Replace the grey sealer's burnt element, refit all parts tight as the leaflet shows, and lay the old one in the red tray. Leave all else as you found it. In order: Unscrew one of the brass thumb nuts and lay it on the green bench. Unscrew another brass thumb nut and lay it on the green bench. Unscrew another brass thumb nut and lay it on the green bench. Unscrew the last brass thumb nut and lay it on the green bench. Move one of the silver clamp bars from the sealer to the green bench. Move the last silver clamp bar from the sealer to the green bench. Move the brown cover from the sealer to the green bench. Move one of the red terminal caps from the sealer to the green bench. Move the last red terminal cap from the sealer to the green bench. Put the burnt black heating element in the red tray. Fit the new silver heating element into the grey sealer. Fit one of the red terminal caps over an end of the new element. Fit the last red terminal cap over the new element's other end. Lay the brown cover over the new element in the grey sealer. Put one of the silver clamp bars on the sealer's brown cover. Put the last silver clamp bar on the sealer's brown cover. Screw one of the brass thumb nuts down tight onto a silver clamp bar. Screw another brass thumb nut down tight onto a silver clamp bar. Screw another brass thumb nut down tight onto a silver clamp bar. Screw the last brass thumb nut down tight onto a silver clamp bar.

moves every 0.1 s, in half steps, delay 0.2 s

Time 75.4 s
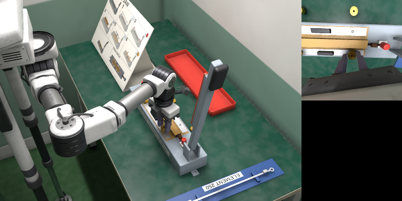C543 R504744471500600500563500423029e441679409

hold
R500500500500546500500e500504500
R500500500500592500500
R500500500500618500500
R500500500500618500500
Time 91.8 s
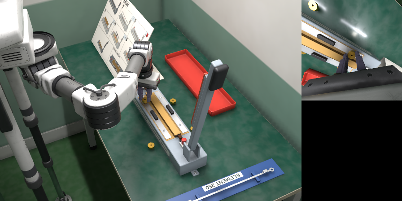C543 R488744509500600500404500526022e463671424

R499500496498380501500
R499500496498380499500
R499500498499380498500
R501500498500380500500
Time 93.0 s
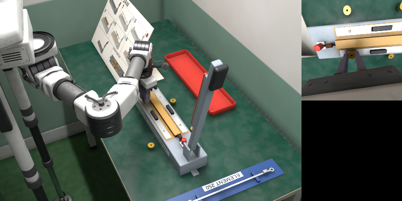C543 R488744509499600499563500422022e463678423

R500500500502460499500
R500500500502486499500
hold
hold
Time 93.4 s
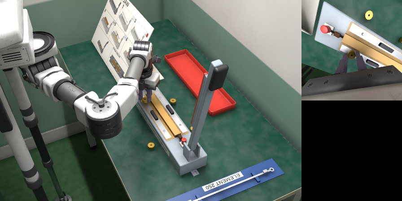C543 R488744509500600499592500460032e463679423

hold
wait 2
R500500500500546500500
R500500500500592500500
R500500500500618500500
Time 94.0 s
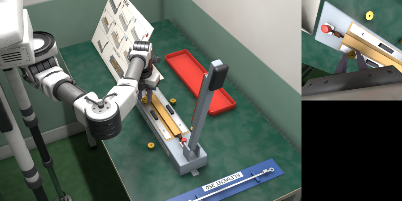C543 R488744509500600500591500459028e463680423

R500500500501618502500e501496504
R500500500501618502500
R500500500500620500500
R500500500500620500500
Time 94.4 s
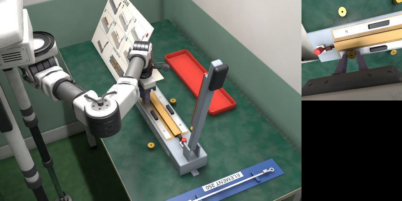C543 R488744509500600500534500406028e463678423

R500500500500618500500
R500500500501618502500
R500500500501618502500
R500500500500620500500e501494504
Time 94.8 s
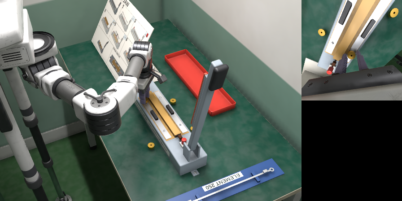C543 R488744509500600500453500412028e463676423

R500500500500620500500
R500500500500618500500
R500500500501618502500
R500500500501618502500
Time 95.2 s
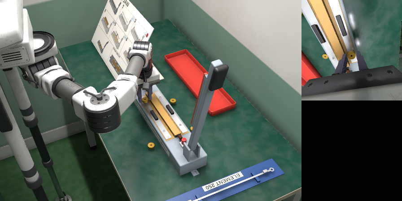C543 R488744509500600500403500475028e463674423

R500500500500620500500
R500500500500620500500
R500500500500618500500
R502500499500618500500
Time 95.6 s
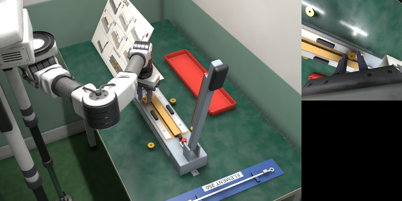C543 R488744509500600500417500555028e462671424

R500500500500618500500
R500500500501620502500
R500500500501620502500
R500500500501618502500
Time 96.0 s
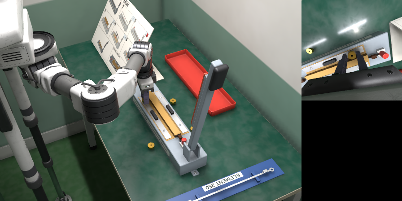C543 R488744509500600500484500599028e462667425

R500500500498618501500e502486506
R500500500500618500500
R500500500500618500500
R500500500501618502500
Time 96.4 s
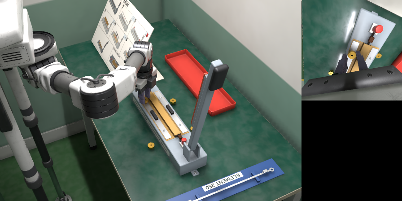C543 R488744509500600500563500578028e462663426

R500498500501612502489
R500500500500580500500
R500500500500542500500
R500500500500514500500
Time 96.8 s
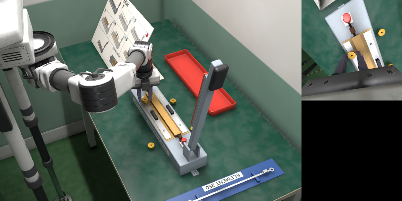C543 R488744509500600500599500510028e461659427

hold
R500500500
hold
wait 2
R500500500500454500500
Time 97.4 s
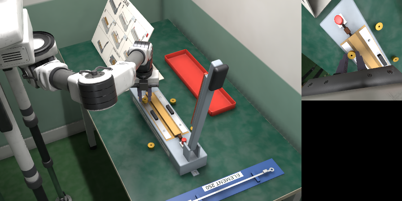C543 R488744509500600500600500499024e461658427

R500500500500408500500
R500500500500382500500
R500500500500380500500
R500500500499380498500
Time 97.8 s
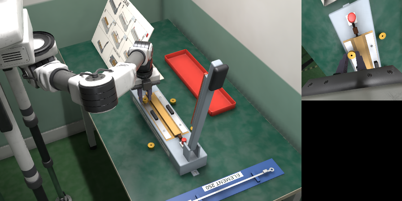C543 R488744509500600500592500539024e462659427

R498500501499382498500e502526491
R498500499499382498500
R498500499500380500500
R498500499500380500500
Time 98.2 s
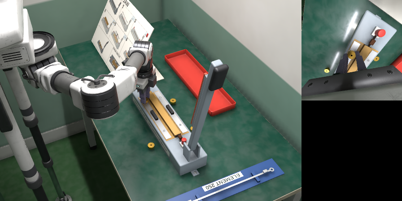C543 R488744509500600500533500594024e462664426

R498500499500380500500
R498500499500380500500
R498500499500380500500
R499500498500382500500
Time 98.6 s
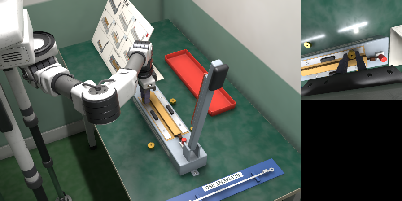C543 R488744509500600500452500588024e463668425

R499500498500382500500e500522494
R499500496500380500500
R499500496500380500500
R499500498500380500500
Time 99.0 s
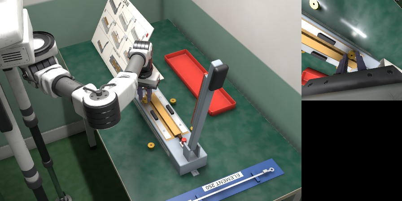C543 R488744509500600500403500523024e463671424

R499500498499382498500
R499500498499382498500
R501500498499380498500
R501500498499380498500e498516494
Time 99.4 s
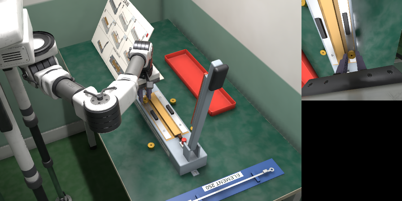C543 R488744509500600500418500443024e463674423

R501500498501380498500
R501500498501382498500
R502500499502382499500
R502500499502380499500
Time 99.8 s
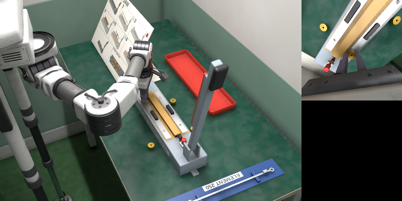C543 R488744509500600500487500401024e463677423

R502500499502380499500
R500500500502380499500
R500500500502388499510
R500500500502422499505
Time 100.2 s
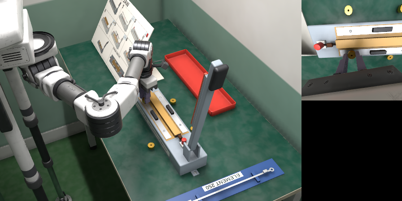C543 R488744509500600499565500424024e463678423

R500500500502460499500
R500500500500486500500
hold
hold
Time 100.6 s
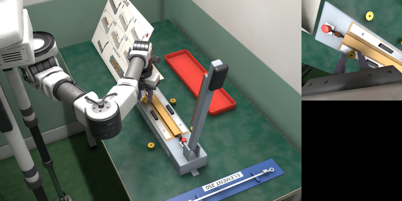C543 R488744509500600500593500462034e463679423

hold
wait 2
R500500500500546500500e499506498
R500500500500592500500
R500500500501616502500
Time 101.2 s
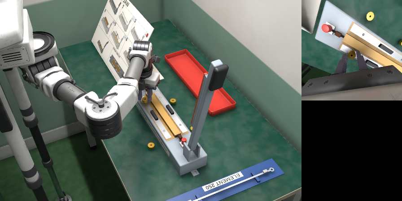C543 R488744509500600500593500463029e463679423

R500500500501618502500
R500500500500620500500
R500500500500620500500
R500500500500620500500
